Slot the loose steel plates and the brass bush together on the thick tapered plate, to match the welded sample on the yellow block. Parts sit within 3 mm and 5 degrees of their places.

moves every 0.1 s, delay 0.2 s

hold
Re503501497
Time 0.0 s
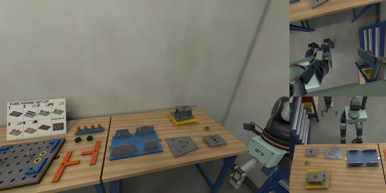C524 R593605309500600501597500525138e534510249

Re507502492
Re510504489
Re512505487
Re511504489
hold
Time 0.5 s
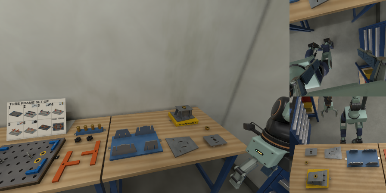C524 R593605309500600501597500525138e536510246

hold
hold
B500498500
B501494500
B502488500
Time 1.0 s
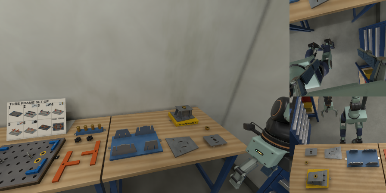C524 R593605309500600501597500525138e539512243

B504481499
B505475499
B505472500
B506469500
B506466499
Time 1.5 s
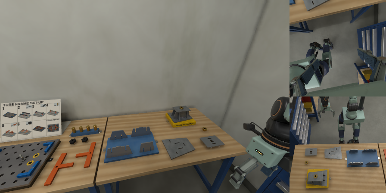C524 R593605309500600501597500525138e538512242

B506465499
B506466499
B506468499
B506470499
B505474500
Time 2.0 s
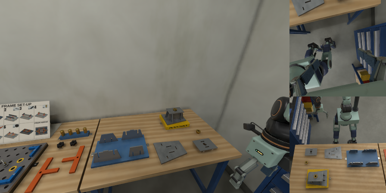C524 R593605309500600501597500525138e538512242

B504479500
B503485500
B502490499
hold
hold
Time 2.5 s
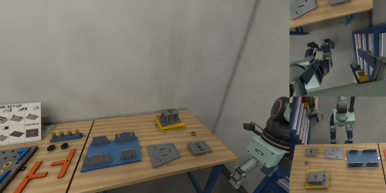C524 R593605309500600500597500525138e539512243

hold
hold
hold
hold
R487502509500496500460
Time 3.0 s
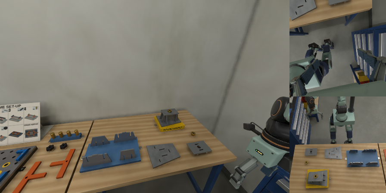C524 R593605309500600501597500525138e539512243

R474504519500491500460
R461507528500487500460
R454508533500485500460
R450508536500484500460
R450508536500484501460
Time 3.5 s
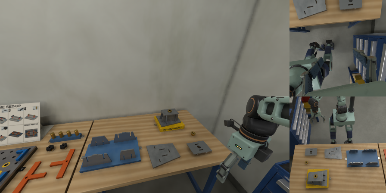C524 R580607318500600500592500539106e539511244

R450508536500483501460
R450508536501483501466
R450508536501484501500
R450508536501484501500
R449508537501483501500
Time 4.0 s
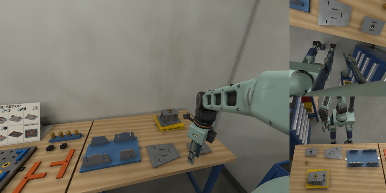C524 R552612338501600500575500566036e537509256

R449508537501483501500
R451508537501483501500
R451508537501483501500
R449509537501483501500
R450508536501484501500
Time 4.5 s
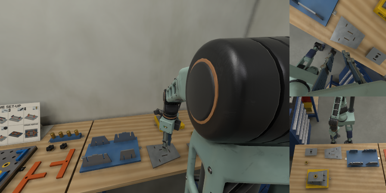C524 R525616357500600500551500586036e523509276

R449508538501483501500e466514533
R450508537501483500500
R450509537501483500500
R450508537501484501500
R451508537501484501500
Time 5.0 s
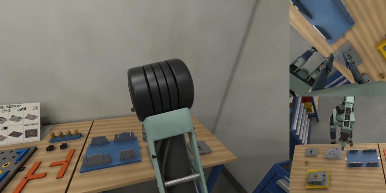C524 R497621377501600499521500598036e504516295

R449508538501483501500
R449509537501483501500
R453509534501484501500
R464509527501488501500e482530524
R475510520501492501500e487523517
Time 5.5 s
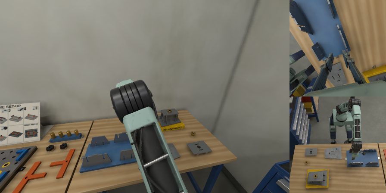C524 R470626396501600499490501600036e491530313

R488506510501496501500
R497501504
hold
hold
R500513500
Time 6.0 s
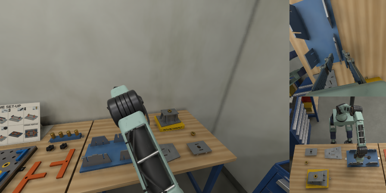C524 R460629403500600500480500598036e485540321

R500526500
R500530500
R500525500501500500464
R500516500
R499506500
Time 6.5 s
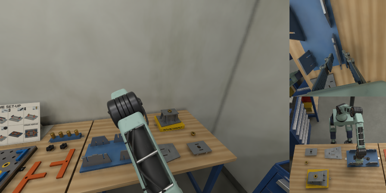C524 R460639403500600500480500598036e484542323

hold
hold
hold
hold
hold
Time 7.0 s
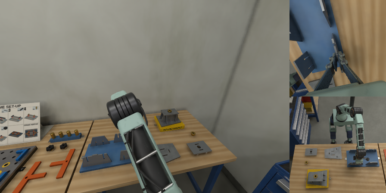C524 R460642403500600501480499598006e484543323

R500493500
R503486500
R516480496
R533479492500499500500
R549487488
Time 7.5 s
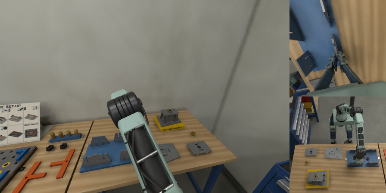C524 R461638403500600501480499598005e485542322

R559496485499499500500e522478488
R562501483
R560500484499499499500
R562500484499498499500
R563500484499498499500
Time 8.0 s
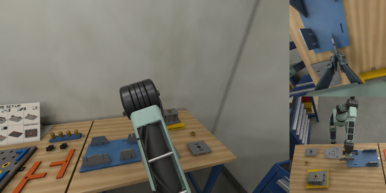C524 R490635396499600500478499598005e496530316

R562500484499499499500
R557501484499499499500
R545503488499499500500e514497500
R530506492
R515504496
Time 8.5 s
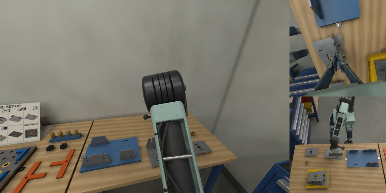C524 R523637387500600499475501597005e510523313

hold
R500498500500500499500
R500498500
hold
R500500499
